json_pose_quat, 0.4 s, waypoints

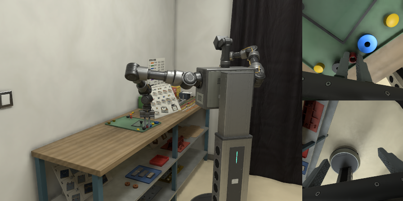R 569 -274 256, 0 0 -100, 0 -100 0, 110. L 274 506 25, 0 0 -100, -13 -99 0, 17. Base. Camera -1545 845 612, 96 -20 -20, -20 -98 0
{"right": {"position": [0.569, -0.274, 0.256], "rotation": [0.000, -1.000, 0.000, 0.000], "gripper": 0.110}, "left": {"position": [0.274, 0.506, 0.025], "rotation": [0.001, 0.998, -0.066, -0.002], "gripper": 0.017}, "base": [0.000, 0.000, 0.000]}

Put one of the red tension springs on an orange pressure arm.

{"right": {"position": [0.568, -0.274, 0.256]}, "left": {"position": [0.256, 0.552, 0.173], "rotation": [0.001, 0.994, 0.108, 0.002], "gripper": 0.000}}
